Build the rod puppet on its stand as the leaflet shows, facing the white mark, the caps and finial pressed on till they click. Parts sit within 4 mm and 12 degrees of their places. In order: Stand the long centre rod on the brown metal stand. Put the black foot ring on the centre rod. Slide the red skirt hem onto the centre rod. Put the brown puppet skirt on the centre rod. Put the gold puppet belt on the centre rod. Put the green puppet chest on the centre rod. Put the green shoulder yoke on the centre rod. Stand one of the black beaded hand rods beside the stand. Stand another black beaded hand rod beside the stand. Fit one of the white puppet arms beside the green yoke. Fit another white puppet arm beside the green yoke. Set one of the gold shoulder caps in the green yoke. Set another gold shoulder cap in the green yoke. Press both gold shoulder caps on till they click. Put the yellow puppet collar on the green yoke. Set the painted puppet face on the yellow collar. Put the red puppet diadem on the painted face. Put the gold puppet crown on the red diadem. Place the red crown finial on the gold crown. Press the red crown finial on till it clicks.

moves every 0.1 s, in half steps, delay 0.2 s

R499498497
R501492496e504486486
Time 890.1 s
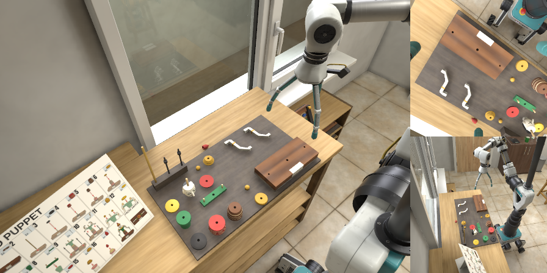C550 R563664403500600500426500433175t500404700i583548700m417548700e652591397

R502476494e503452459
R503456492502500501500e502416432
R503438492e496396418
R502428494e491392420
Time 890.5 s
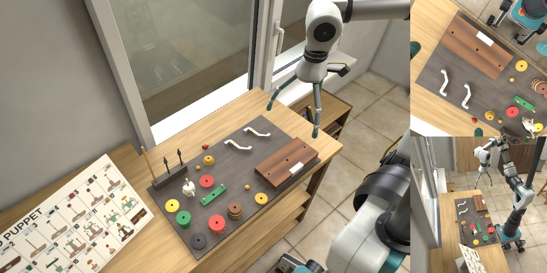C550 R563661403500600500426500433175t500404700i583548700m417548700e652585391

R498432499e487400432
R497438501e487414451
R497450501e490430475
R497466501500500500500e493446496
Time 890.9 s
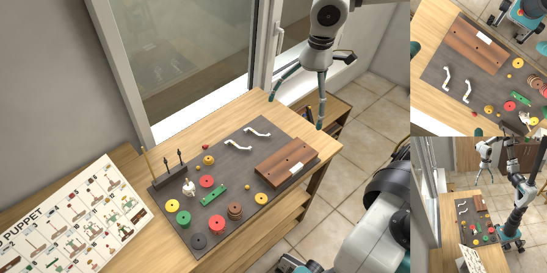C550 R563651402500600500426500433175t500404700i583548700m417548700e650568379

hold
hold
hold
hold
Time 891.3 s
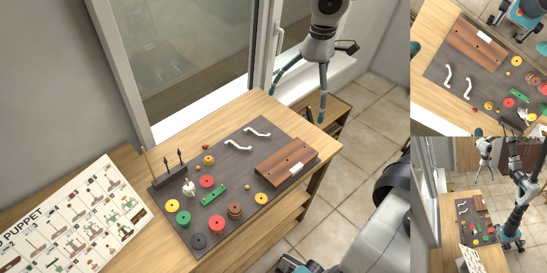C550 R563647403500600500426500433175t500404700i583548700m417548700e648561378

hold
B501501500
B505508500
B513521500
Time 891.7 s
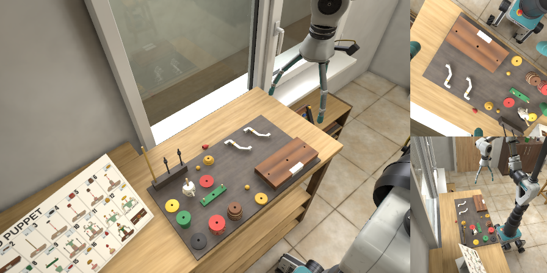C550 R563647403500600500426500433175t500404700i583548700m417548700e648561378

B520533500
B522537500
B519531500
B511516500
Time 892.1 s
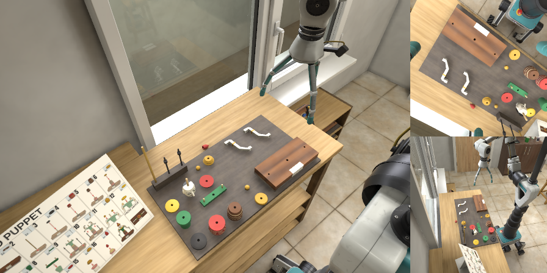C550 R550647401500600500426500433175t500404700i583548700m417548700e634560375

hold
hold
hold
hold
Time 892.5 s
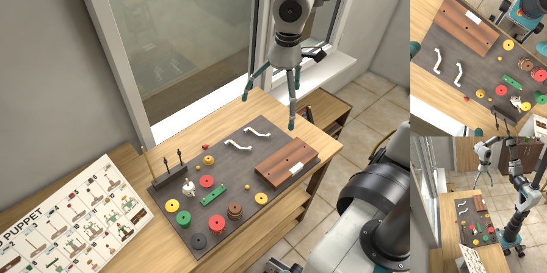C550 R544646399500600501426500433175t500404700i583548700m417548700e632561375

hold
hold
hold
hold
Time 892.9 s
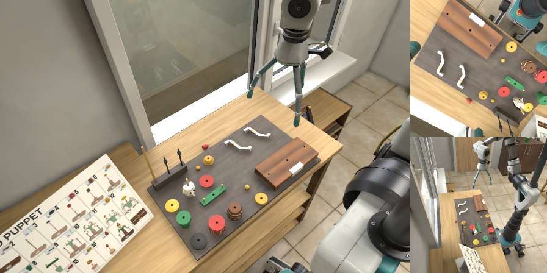C550 R546647400499600500426500433175t500404700i583548700m417548700e631561375

hold
hold
hold
hold
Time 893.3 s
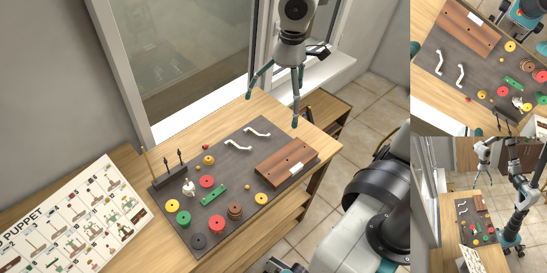C550 R545647399500600500426500433175t500404700i583548700m417548700e631561375

R501496498
R503492499501498503500
R508488503501498506500
R513486506502498508500e532510495
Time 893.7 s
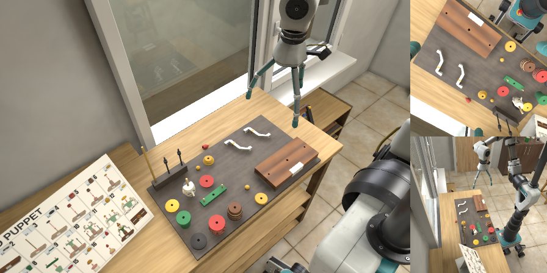C550 R545647400499600500426500433175t500404700i583548700m417548700e631561375

R519482508503496509500
R521478509504496512500
R524476511503494514500e556522491
R526474515503492517500e562526490
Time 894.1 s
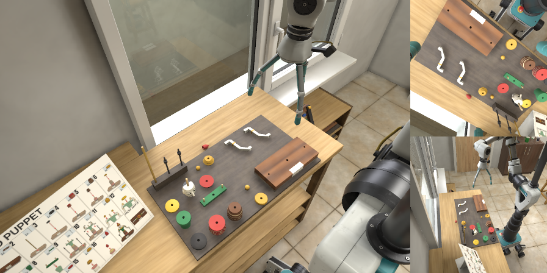C550 R548644402494600501428497431175t500404700i583548700m417548700e637562374

R529472514505492518500e565530488
R531470515506490520500e573538488
R533470515506488520500e579546489
R536470514506486523500e580552491
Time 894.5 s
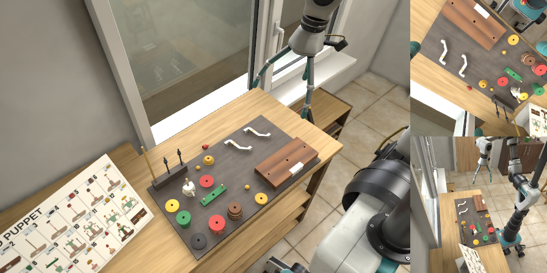C550 R551640404484599503431491428175t500404700i583548700m417548700e647567372

R534470513507484526500e584560493
R534472510508482527500e586568492
R532472509510480528500e584576496
R531474508512478529500e582586499
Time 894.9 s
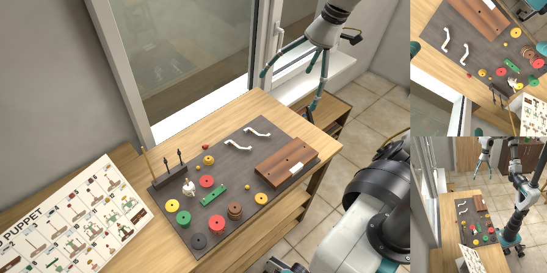C550 R556636407470595504439485422175t500404700i583548700m417548700e660575370

R526476508512474532500e579592504
R522478503512472532500e574600511
R516480501515470532500e567606515
R508482496517466533500e557610523
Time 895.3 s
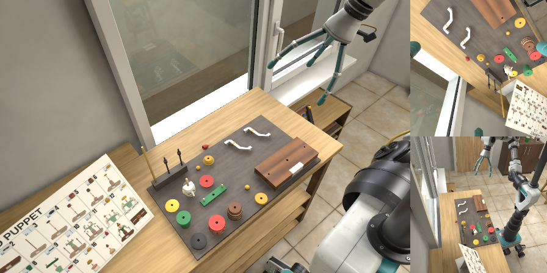C550 R560631409454588505453481414175t500404700i583548700m417548700e672588370

R500482493520464532500
R493480488521462533500
R485480483526460534500
R477478477529456533500
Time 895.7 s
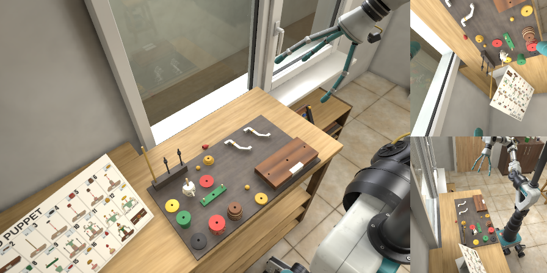C550 R560628409438578503474483405175t500404700i583548700m417548700e680605373

R467474474531454533500e501608556
R460472466532452531500e490600563
R453468459535452530500e477592568
R447466453539450528500e467580572
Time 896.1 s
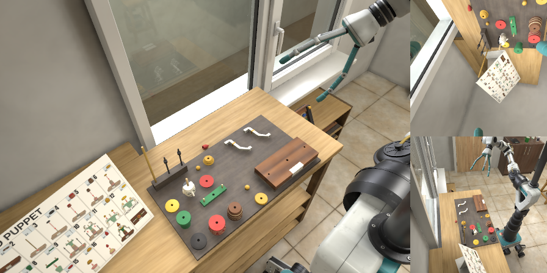C550 R555624405424565497500497400175t500404700i583548700m417548700e681622382

R444462447542450527500e457566572
R439462443541450525500e447548573
R433464442538450522500e440534573
R425472443531452518500e423522577
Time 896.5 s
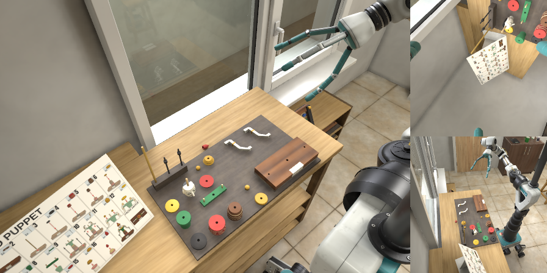C550 R546618397417554489526520406175t500404700i583548700m417548700e674634396

R413484455521458509500
R402500467505466496500
R392520482493474481500e370488589
R387538493484484470500
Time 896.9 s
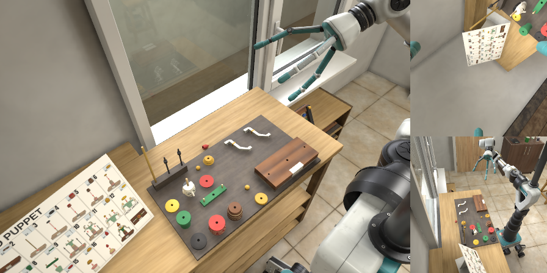C550 R533615389418551475546534418175t500404700i583548700m417548700e656639412

R387550497483492460500
R390562497483498453500
R392572496485502450500
R400576496489508447500
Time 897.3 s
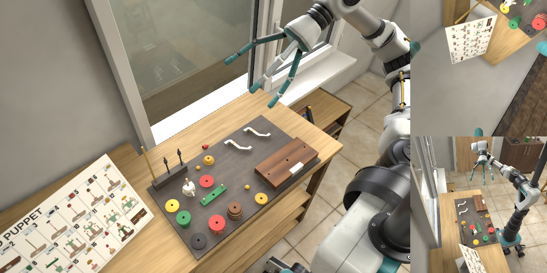C550 R516623388431563464557517420175t500404700i583548700m417548700e632635424

R409576493496510447500
R418574497504514447500
R427574498507514449500e438370481
R435570500510516452500e451362473
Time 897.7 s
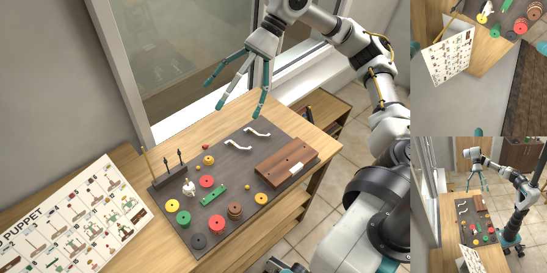C550 R502637388451579463556496417175t500404700i583548700m417548700e609630428

R448564506514520454500e451362465
R454562515518522454500e433396468
R459556519519522460500e425432472
R466548519521520464500e429444473
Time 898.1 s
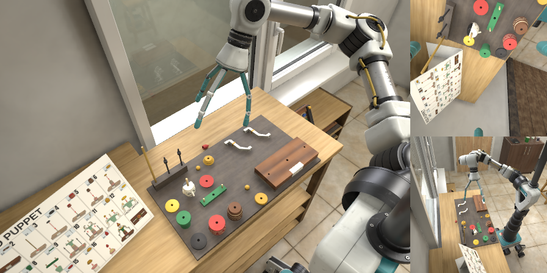C550 R494648389470591472546488412175t500404700i583548700m417548700e598611424

R476540518523520469500e435450472
R481532518523518472500e440454470
R485526519521518475500e447460472
R488518518520516477500e453466474
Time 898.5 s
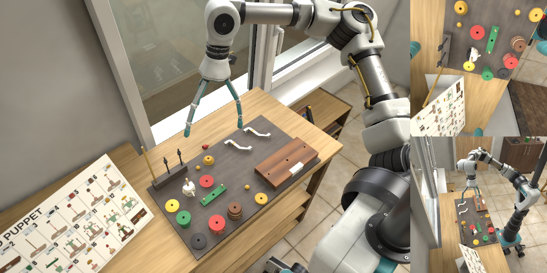C550 R490656394486598484534490407175t500404700i583548700m417548700e587602419

R491514518518514480500e460472476
R493510514517512485500e468476479
R495508511514510490500e475482484
R496504509510508492500e484486487
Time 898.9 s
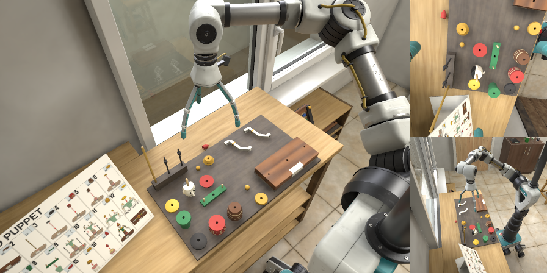C550 R489659398496600495525496403175t500404700i583548700m417548700e580596415

R498500503506506494500
hold
R499498497
hold
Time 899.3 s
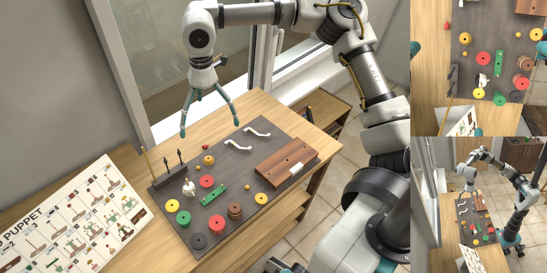C550 R489660399500600499522499402175t500404700i583548700m417548700e577594413

hold
hold
R499498497
R499496494
hold
R498496492
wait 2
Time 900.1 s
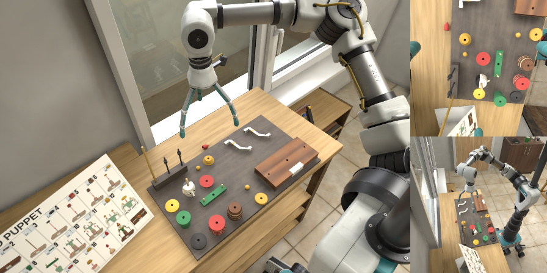C550 R489660399500600499521499402175t500404700i583548700m417548700e577594413

hold
hold
R478500493t500505500i495497500m505497500
R454504486t500511500i491495500m510495500
R417508477t500512500i490494500m510494500
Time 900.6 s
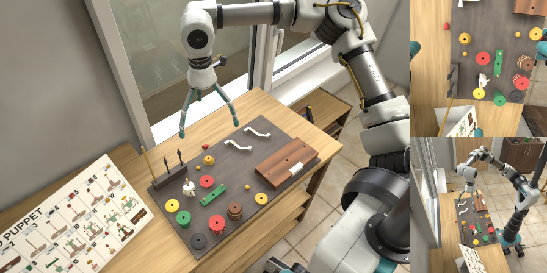C550 R489660399500600499521499402175t500404700i583548700m417548700e577594413

R388512467t500511500i490495500m509495500
R363514460502500501500t500511500i490495500m509494500
R347516457t500511500i491495500m509495500
R341518455t500511500i491494500m509495500
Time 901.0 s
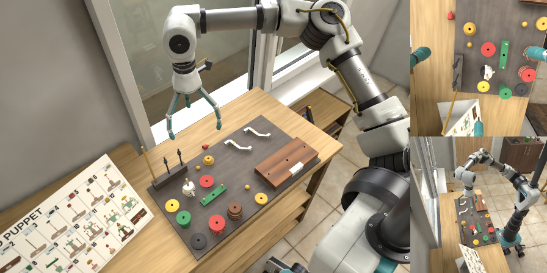C550 R473662395501600499521499402142t500422700i567539700m433539700e561595407

R345518456t500511500i491494500m510495500
R362518459t500511500i490494500m510494500
R383518466503500502500t500511500i490495500m510494500
R412520473t500511500i490494500m510494500
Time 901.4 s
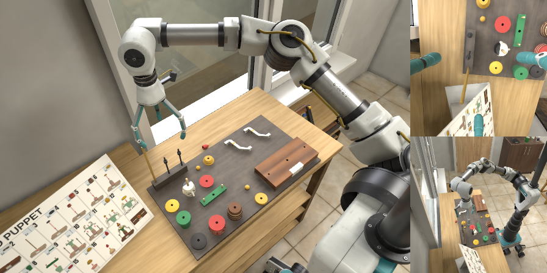C550 R451664390501600499521499402116t500436700i556532700m444533700e542600397

R438522481t500511500i490494500m510494500
R464516489t500512500i490494500m510494500
Rt500512500i490494500m510494500
Rt500512500i490494500m510494500
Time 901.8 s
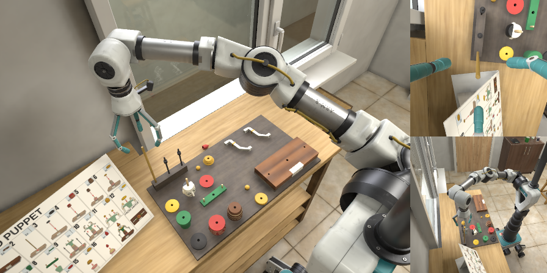C550 R436668386501600500521500402082t500453700i541524700m459524700e525609382

Rt500512500i489494500m511494500
Rt500513500i489494500m511494500
Rt500513500i489494500m511494500
Rt500513500i489494500m511494500
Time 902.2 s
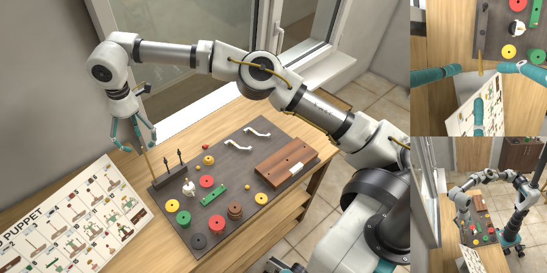C550 R436669386500600500521500402049t500470700i528516700m472516700e525609382

Rt500506500i490494500m510494500
Rt500504500i495497500m505497500
Rt500504499i497498499m503498499
R502508497t500501500i499499500m501499500
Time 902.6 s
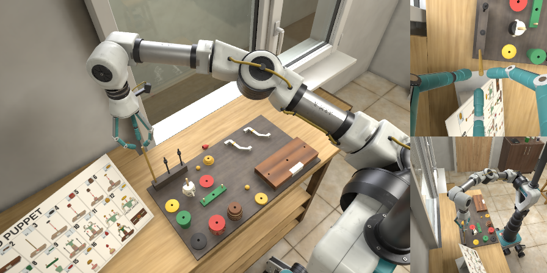C550 R436669386500600501521501402023t500482700i515509700m485509700e525609382

R503528495
R506556494t500499500
R506588494
R505612496
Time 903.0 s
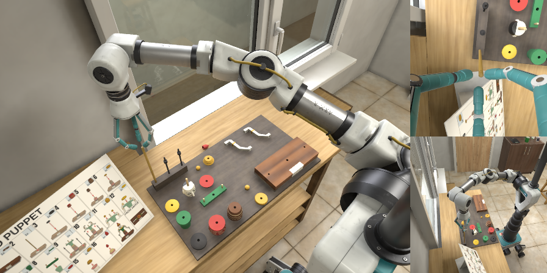C550 R436672385500600501521501402020t500483700i514508700m486508700e525610384

R503630495
R501632496
R501622496e497552515
R501602496e493548510
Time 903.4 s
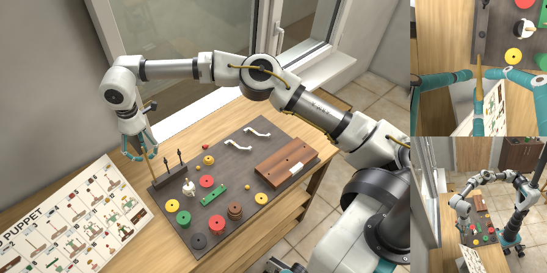C550 R436691385500600501521501402020t500484699i514508700m486508700e526618389

R502578497e497538508
R501554496e497534505
R501530498e496524502
Re497510498
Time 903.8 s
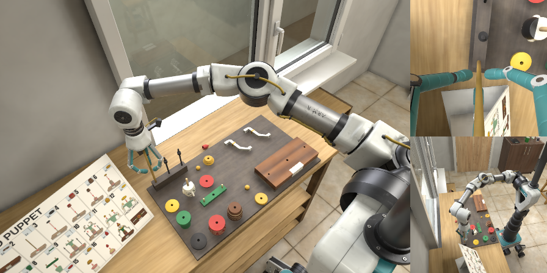C550 R436706385500600500521500402020t500484699i514508700m486508700e526624390

hold
hold
hold
R501500496
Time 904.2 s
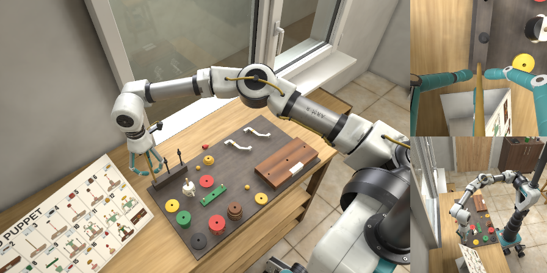C550 R436708385500600500521501402020t500484699i514508700m486508700e525624390

R501502496
R501508496
R502512497
R501514498
R501514498
